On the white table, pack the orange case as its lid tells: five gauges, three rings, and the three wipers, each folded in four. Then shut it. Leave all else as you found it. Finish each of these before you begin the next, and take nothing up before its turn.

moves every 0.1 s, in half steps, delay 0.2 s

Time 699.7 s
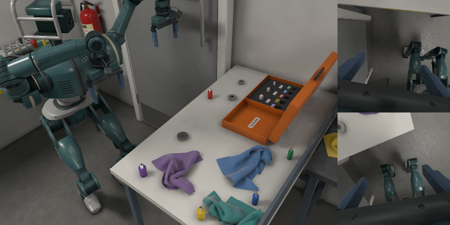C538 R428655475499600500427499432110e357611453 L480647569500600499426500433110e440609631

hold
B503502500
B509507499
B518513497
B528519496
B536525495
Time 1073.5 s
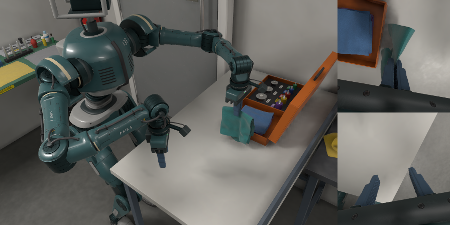C538 R479684419500600500492500400060e411641388 L549684473500600500437500422003e531639545

hold
hold
hold
L504504507498500501500
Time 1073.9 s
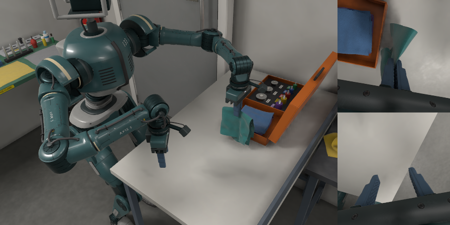C538 R479684418500600500492500400060e411641388 L549684473501600500437500422003e531638545

L510510513
L514514517498500504500
L518518520496500505500
L520520523496500505500
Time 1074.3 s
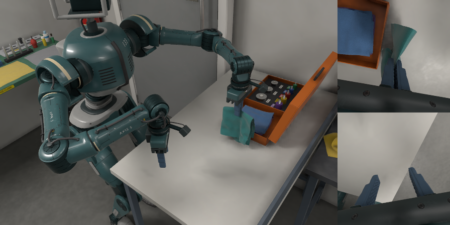C538 R479684419500600500492500400060e411641388 L551685474500600499437499422003e531639547

L520520523
L520518523497500502500
L518518524495500503500
L518518524496500505500
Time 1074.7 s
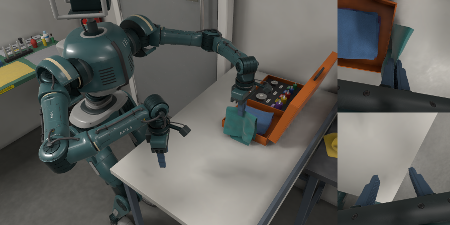C538 R479684419500600500492500400060e411641388 L555690479497600497437495422003e531641551

L519518521498500504500
L519520521497500502500
L520520523497500502500
L520520523497500502500
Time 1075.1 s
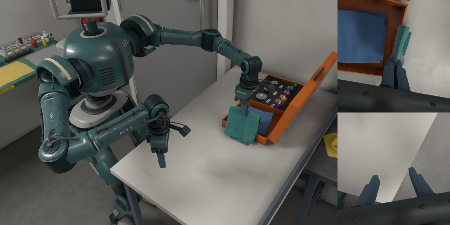C538 R479684418500600500492500400060e411641388 L559693484494600493437491423003e531643556

L520518523497500502500
L520518523497500502500
L520520523498500504500
L518518524498500504500
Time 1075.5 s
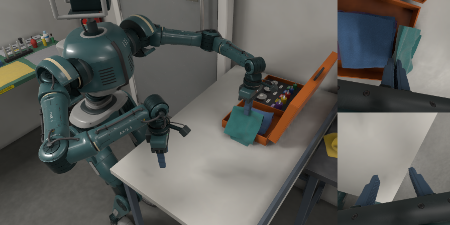C538 R479684418500600500492500400060e411641388 L563698490493599491437488423003e530645560

L518518524497500502500
L520518523497500502500
L520516523497500502500
L521514525497500502500
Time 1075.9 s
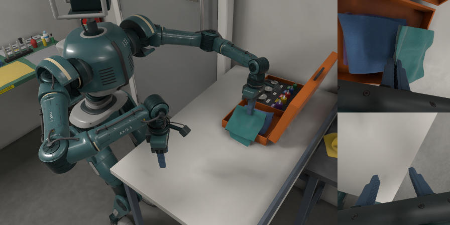C538 R479684419500600500492500400060e411641388 L568702495490599488437485423003e530647562

L521514525497498502500
L521514525498498504500e498500505
L519514526498500504500e500496504
L521512525493500504500
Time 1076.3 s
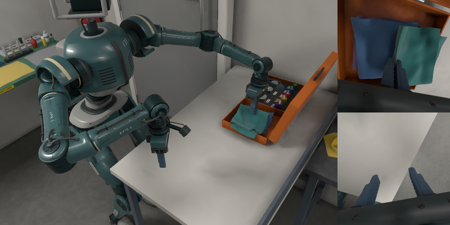C538 R479684419500600500492500400060e411641388 L572705500488598486438482423003e529648565

L521510525491500508500
L520508523487500510500
L517508522487500510500
L514506520491500508500
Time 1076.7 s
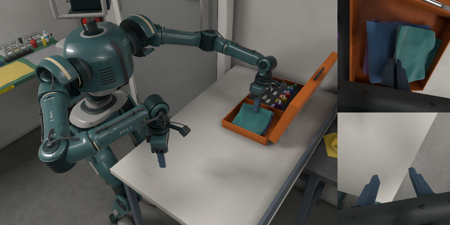C538 R479684419500600500492500400060e411641388 L577708506484597480439474425003e529648566

L509504511494500506500
L505502504
L501500502498500501500
L500498500
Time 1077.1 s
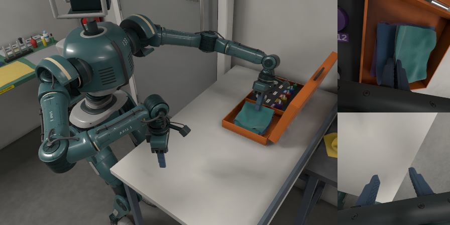C538 R479684419500600500492500400060e411641388 L579709509479594474441466427003e529649565

hold
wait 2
L504502502
L505504504
L505504504
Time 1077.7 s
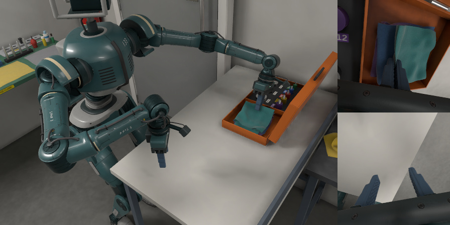C538 R479684418500600500492500400060e411641388 L579709509478594473441466427003e529649565

L503502505
hold
hold
hold
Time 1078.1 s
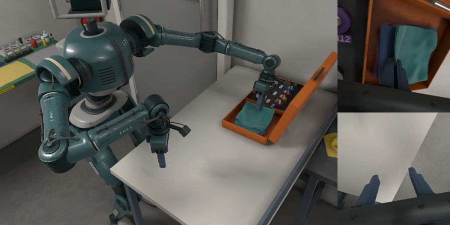C538 R479684418500600500492500400060e411641388 L580710510478594473441466427003e529649564

L500500500500500500523
hold
hold
hold
hold
